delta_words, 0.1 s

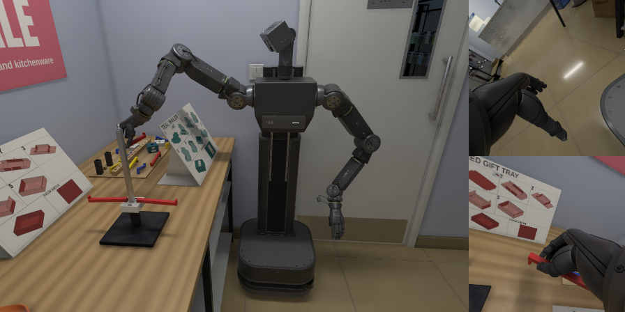R -406 361 964, -14 95 -30, -90 0 43, 7, tips 14 28 105, 18 48 106, 5 47 104, -8 34 55, -18 33 50. L 480 918 1157, 0 100 0, 10 0 100, 81, tips 13 10 103, 18 -89 104, 3 -90 105, -11 -90 102, -24 -88 86. Base. Camera 1386, -1 39 92, 100 2 0

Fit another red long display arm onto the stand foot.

R right 30 down 11 near 65 tipnear 1 ccw 9 close 7t500513496i499494498m500494497r500500500l500500500 L right 0t500500500 B500500500
